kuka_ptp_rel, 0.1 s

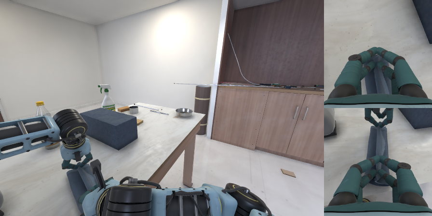R joints 69 13 -65 124 32 -91 146, 441 99 854, 68 46 -58, 56 -83 0, 0, tips 19 -1 130, 19 8 131, -19 7 131, -19 -10 130. L joints 123 31 -117 85 -90 76 -15, 614 201 851, 45 21 -87, 41 -91 -1, 0, tips 19 2 132, 19 -7 133, -19 -13 130, -19 4 131. Torso joints 444. Camera 145 -20 1190, 93 -21 -29, -22 -98 0

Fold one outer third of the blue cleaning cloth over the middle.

R: SET_thumb({thumb_x 0.0, thumb_y -13.4, thumb_z 6.9})
R: SET_index({index_x 0.0, index_y 14.0, index_z 9.9})
R: SET_middle({middle_x 0.0, middle_y 13.5, middle_z 10.0})
R: SET_ring({ring_x 0.0, ring_y -13.5, ring_z 9.5})
L: GRIP(0.2)
L: SET_thumb({thumb_x 0.0, thumb_y 8.6, thumb_z 5.2})
L: SET_index({index_x 0.0, index_y -10.0, index_z 8.5})
L: SET_middle({middle_x 0.0, middle_y -7.5, middle_z 6.5})
L: SET_ring({ring_x 0.0, ring_y 9.0, ring_z 7.5})
